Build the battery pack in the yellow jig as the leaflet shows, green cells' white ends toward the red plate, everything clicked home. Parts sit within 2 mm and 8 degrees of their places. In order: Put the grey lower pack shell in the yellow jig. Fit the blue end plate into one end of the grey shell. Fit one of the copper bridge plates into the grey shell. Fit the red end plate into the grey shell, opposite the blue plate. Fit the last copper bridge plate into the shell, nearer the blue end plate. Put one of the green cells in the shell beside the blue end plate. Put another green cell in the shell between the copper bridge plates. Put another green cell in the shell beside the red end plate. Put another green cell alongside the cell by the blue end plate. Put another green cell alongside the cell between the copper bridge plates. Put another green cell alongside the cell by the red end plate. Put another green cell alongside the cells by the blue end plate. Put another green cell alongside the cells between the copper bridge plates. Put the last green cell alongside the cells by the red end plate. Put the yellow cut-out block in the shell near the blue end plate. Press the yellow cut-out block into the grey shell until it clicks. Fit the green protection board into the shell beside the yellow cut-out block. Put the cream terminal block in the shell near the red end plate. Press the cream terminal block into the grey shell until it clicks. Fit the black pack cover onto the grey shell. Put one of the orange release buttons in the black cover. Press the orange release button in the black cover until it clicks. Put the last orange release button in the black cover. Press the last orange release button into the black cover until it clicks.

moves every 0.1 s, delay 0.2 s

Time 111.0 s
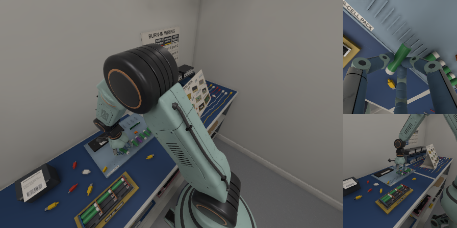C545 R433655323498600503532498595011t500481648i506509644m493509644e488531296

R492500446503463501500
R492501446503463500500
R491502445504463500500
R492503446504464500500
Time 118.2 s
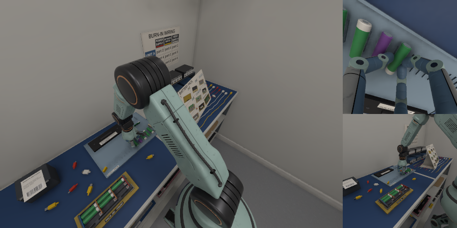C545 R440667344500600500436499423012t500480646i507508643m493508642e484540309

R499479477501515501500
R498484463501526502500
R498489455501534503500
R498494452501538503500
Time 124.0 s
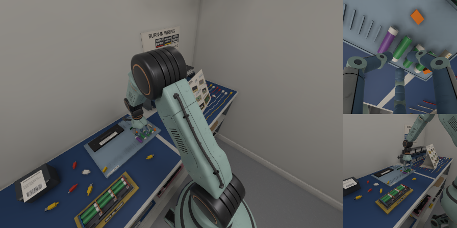C545 R452660359499600499563501578029t500478646i519511647m480511647e493536311

hold
hold
R500501499
R500507498500500499500
R499514498
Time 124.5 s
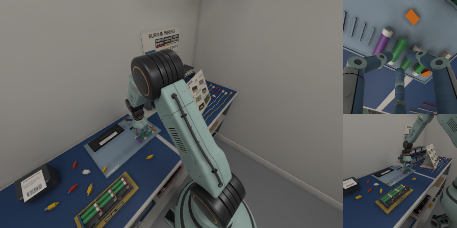C545 R452662360499600500564501577029t500478646i519511647m480511647e492538314

R499517499
R499516500
R500510500
hold
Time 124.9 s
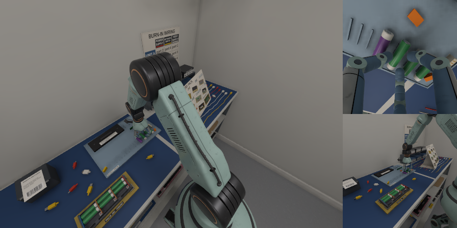C545 R452667359500600500564500577029t500478646i519511647m480511647e490540315

Rt500499501
Rt500504501i495497500m505498500
Rt500509501
R500501500t500499500i495497500m505497500
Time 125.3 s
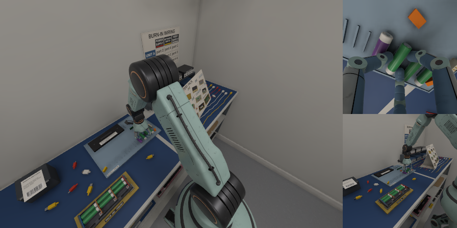C545 R452669359500600500564500577028t500478646i519511647m481511647e489542316

Ri494496499m505496500
Rt500501498i496497498m503497499
Rt500510497i493495496m506495496
Rt500515495i489492493m511493493
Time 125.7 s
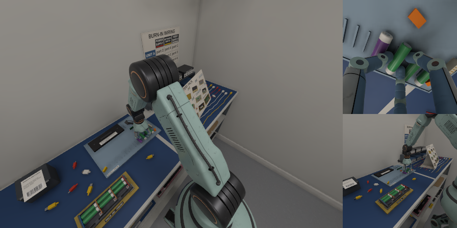C545 R452669359500600500564500577022t500478647i515510648m485510648e489542316

Rt500517494i486490491m514490491
hold
Rm508491494
Ri493491495
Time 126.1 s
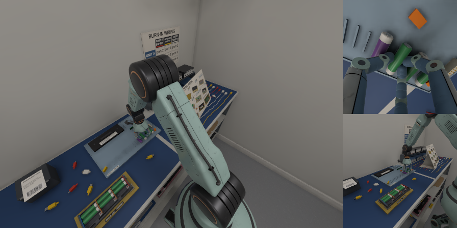C545 R452669359500600500564500577012t500481647i507509644m493509644e489542316

hold
hold
R500493500
R500486500
R499480497
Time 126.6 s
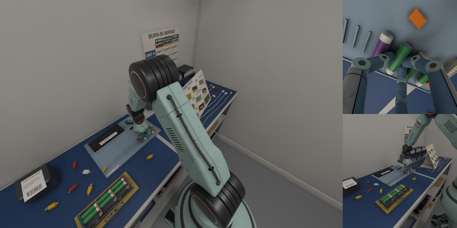C545 R452669359500600500564500577011t500481648i506509643m493509643e489542316

R497478492501499500500
R492480477501494500500
R487484461501488500500
R483489448501480501500
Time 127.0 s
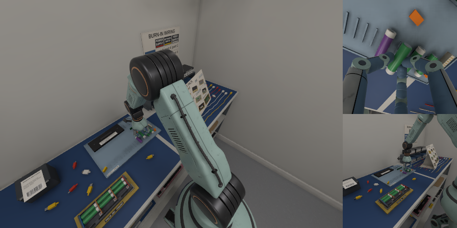C545 R451661358500600500563500578011t500481648i506509643m493509643e492537312

R481492440502474502500
R480495438502472502500
R480497438502471501500
R480498437503470501500
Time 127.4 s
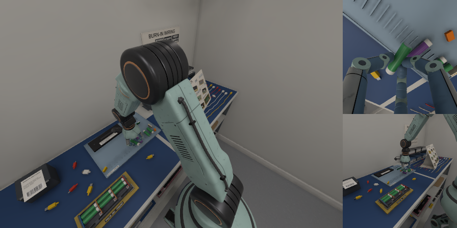C545 R445656336498600503539498592011t500481648i506509643m493509643e493530299

R480499437503470501500
R480500437503471501500
R479501437503471501500
R479501436503471500500
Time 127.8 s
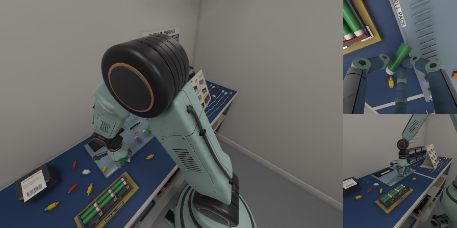C545 R437655309495600507495493600011t500481648i506509643m493509643e492526287

R480502437504471500500
R480503437504471500500
R480505438504472499500
R482508444503478499500
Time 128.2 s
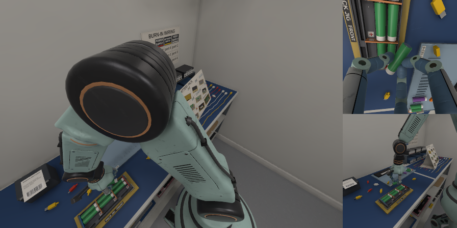C545 R428655282491599510453486587011t500481648i506509643m493509643e488526276

R485509453502485500500
R490510470500492500500
R495511485
R498507496
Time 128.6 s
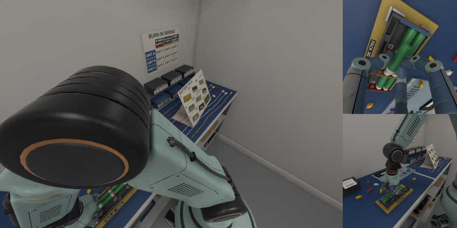C545 R421658258488598513427482566011t500481648i506509643m493509643e481530266

R500502499
hold
hold
R500504501500499501500
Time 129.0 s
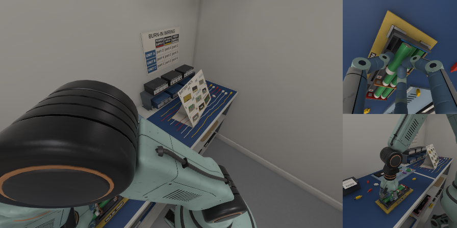C545 R419661254488599512426483565011t500481648i506509643m493509643e478532263

R500509502i493492495m507492495
R501510502t500512495i497495498m503495498
R500508501t500504497i505499501m495499501
R501503499t500499499i511502503m490502503
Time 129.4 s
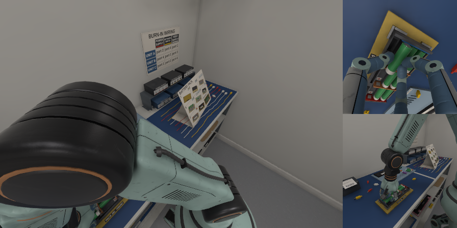C545 R419663254487598512425482564011t500481648i506509643m493509643e477533263

Rt500498499i511503503m489502503
R501500499i510501503m490501503
Ri507501502
Ri506501501m495501501
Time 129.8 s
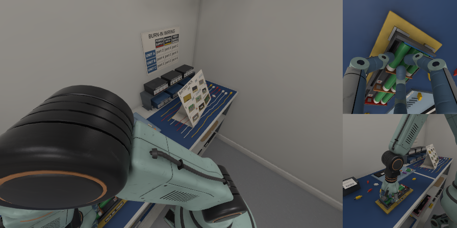C545 R420665254487598512425482564019t500480646i514510645m486509645e477534263

hold
Rm497502501
R500493500t500499501
R500486502t500498501i502503501m498503501
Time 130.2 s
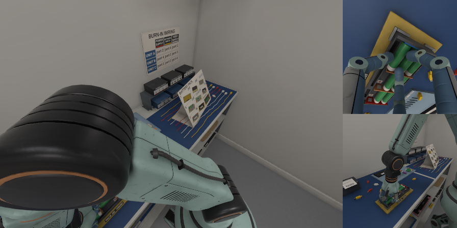C545 R420664254487598512425482564027t500479646i520510647m481509647e477533263

R502481508500499500500i499501500m500501500
R506481518500497499500t500499500m501500500
R512483535501490498500m502500499
R516487550501482496500
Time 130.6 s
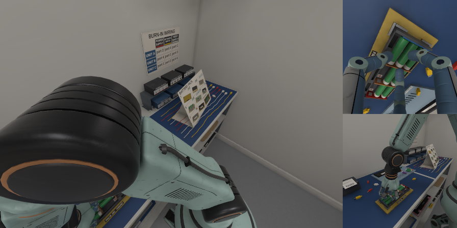C545 R420659255487598512425482563031t500478647i521512647m479512647e481531265

R519492557501477495500i499500500
R519495559502475495500
R520496560502474495500
R520498559501474495500
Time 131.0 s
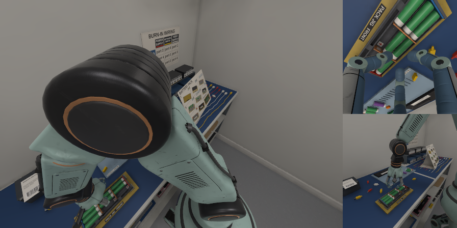C545 R427654275489599509411486543030t500477647i520512647m481512647e489526274

R520499559501473496500
R519500559501473496500
R520500560501473496500
R521501562501473496500
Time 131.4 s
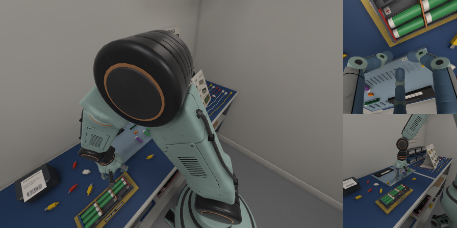C545 R435652301492599506400491504029t500477647i520512647m481512647e495524284

R521502563501472496500
R521504563501471496500
R521506563500471496500
R521507562500473496500
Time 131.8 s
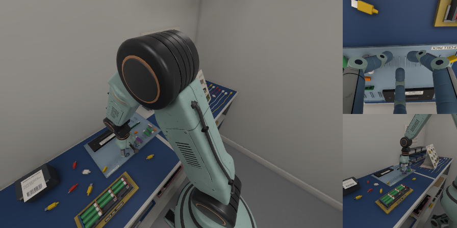C545 R444653327495600503407496464029t500477647i520512647m481512647e496526294

R520511559500476497500
R517515551500481498500
R511517533500489498500
R506515517
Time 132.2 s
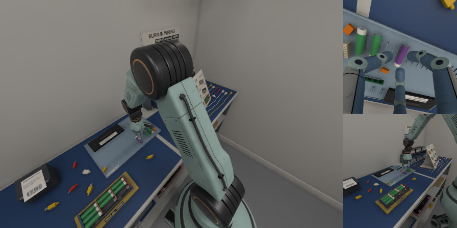C545 R453656354498600500429499430029t500477647i520512647m481512647e495533308

R502509507501499500500
hold
hold
hold
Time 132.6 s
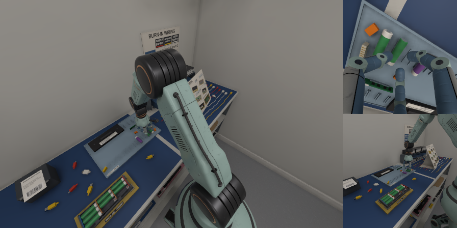C545 R456661364500600499436499423029t500477647i520512647m481512647e494538315

R499508500501500499500
R498515501
R498517501
R499515500
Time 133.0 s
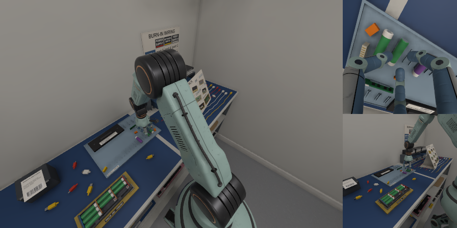C545 R456663364500600500437500423029t500477647i520512647m481512647e493539316

R500510500
hold
hold
Ri495497500m505497500
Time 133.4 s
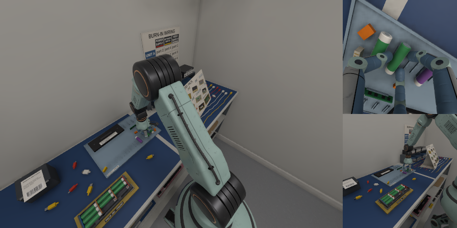C545 R455669364500600500436500423029t500478647i520512647m481512647e491542318

Rm508495500
Ri495497500m504497500
R500501500i495496500m505497500
Rt500503499i496497498m503497498
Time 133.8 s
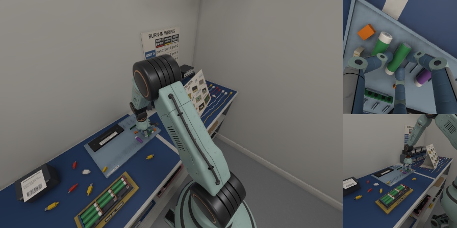C545 R455669364500600500436500423023t500478647i516510647m485509647e491542318

Rt500508497i491494495m509494495
Rt500512495i487491491m513491491
Rt500513495i487491492m513491492
hold
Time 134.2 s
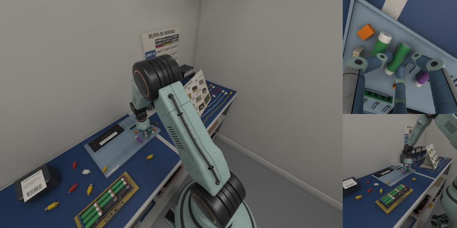C545 R455669364500600500436500423018t500478647i512509646m488508646e491542318

hold
hold
hold
R500493500
R500485500
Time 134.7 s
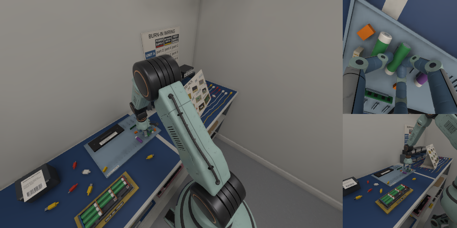C545 R455669364500600500436500423011t500479647i507507643m494507643e491542318

R500480498500501500500
R498478493500502500500
R493479477501507500500
R489484461501514501500
